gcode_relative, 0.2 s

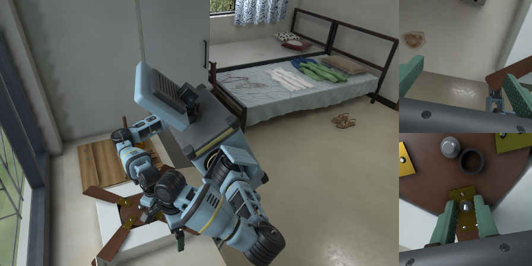R 340 114 91, 0 -1 -100, -70 -71 1, 25. L 333 400 305, -1 0 -100, 0 -100 0, 110. Base. Camera 479 947 1089, -32 -75 -58, -92 39 0

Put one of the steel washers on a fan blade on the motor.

T1 G91 G1 X0.0 Y0.0 Z0.0 A0.0 B0.0 C0.0 S27.0
